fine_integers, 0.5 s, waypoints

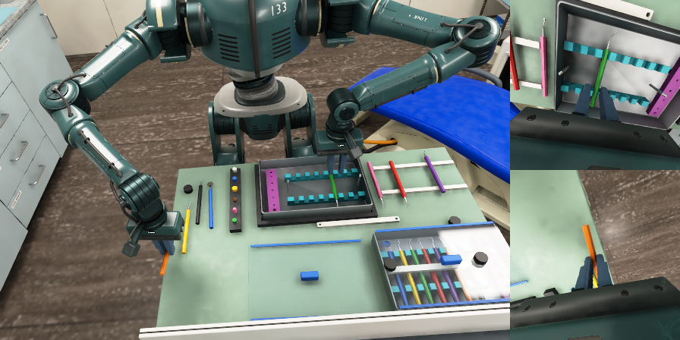R 502 -246 901, 0 1 -100, -10 -99 -1, 9. L 300 187 913, 1 0 -100, -1 -100 0, 17. Base. Camera 979 5 1647, -69 -3 -72, 4 100 -8
50193,-24578,90141,-31313,1636,-9,883,29991,18675,91349,-31410,137,-134,1719,0,0,0

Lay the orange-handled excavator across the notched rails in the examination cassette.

44537,-14879,92647,-27973,14381,87,0,30404,29604,93757,-31417,123,-291,2382,-9,2,0
